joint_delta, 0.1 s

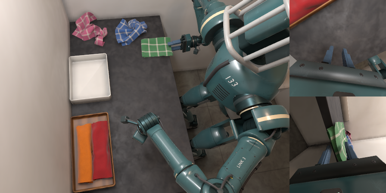R joints 13 81 -119 112 -90 -97 60, 178 -399 0, 99 1 -17, 17 0 99, 44. L joints 109 38 -117 111 -78 63 27, 424 123 134, 1 -13 -99, -64 -76 9, 29. Torso joints 324. Camera 511 372 1063, -12 -40 -91, -99 15 6

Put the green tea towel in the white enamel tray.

R499504501504496497502500
